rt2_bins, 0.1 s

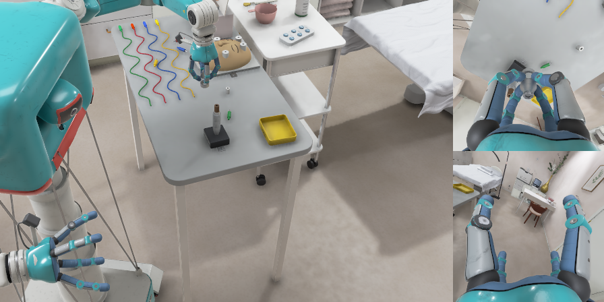R 319 -382 1143, 90 42 -7, 38 -87 -32, 126, tips 0 -73 123, 72 0 123, 0 72 123, -72 0 123. L 414 342 1039, 1 0 -100, -36 93 -1, 18, tips 0 15 123, 16 0 123, 0 -16 123, -16 0 122. Base. Camera 615 -897 1961, -7 71 -70, 99 12 2

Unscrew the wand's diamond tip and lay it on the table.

0 128 128 128 128 128 128 0 128 128 128 128 128 128 128 128 128 128 128 128 124 134 113 128 129 127 248 128 128 128 128 128 128 128 128 128 128 128 128 128 128 128
